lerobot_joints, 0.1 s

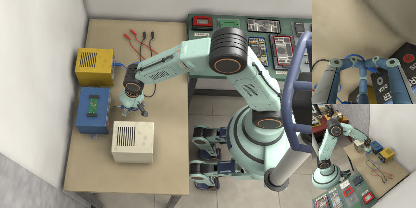R joints 0 19 106 2 37 -16, 482 5 840, 13 2 -99, 96 23 13, 1, tips 0 -7 131, 8 5 133, -8 2 132. Torso joints 163. Base. Camera 324 506 1995, 4 -42 -91, -99 -15 3
{"j1.pos": 0.2, "j2.pos": 19.3, "j3.pos": 105.8, "j4.pos": 2.5, "j5.pos": 36.6, "j6.pos": -15.6, "grip.pos": 1, "thumb_x.pos": 0.0, "thumb_y.pos": -7.1, "thumb_z.pos": 131.2, "index_x.pos": 8.5, "index_y.pos": 5.2, "index_z.pos": 132.9, "middle_x.pos": -7.9, "middle_y.pos": 2.0, "middle_z.pos": 131.6, "t1.pos": 162.9, "forward.pos": 0.0, "left.pos": 0.0, "turn_left.pos": 0.0}

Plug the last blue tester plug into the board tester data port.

{"j1.pos": 1.9, "j2.pos": 19.2, "j3.pos": 106.1, "j4.pos": 4.9, "j5.pos": 35.0, "j6.pos": -20.7, "grip.pos": 0, "thumb_x.pos": 0.0, "thumb_y.pos": -2.9, "thumb_z.pos": 128.7, "index_x.pos": -2.5, "index_y.pos": -0.8, "index_z.pos": 124.9, "middle_x.pos": 0.6, "middle_y.pos": -0.5, "middle_z.pos": 126.0, "t1.pos": 162.9, "forward.pos": 0.0, "left.pos": 0.0, "turn_left.pos": 0.0}
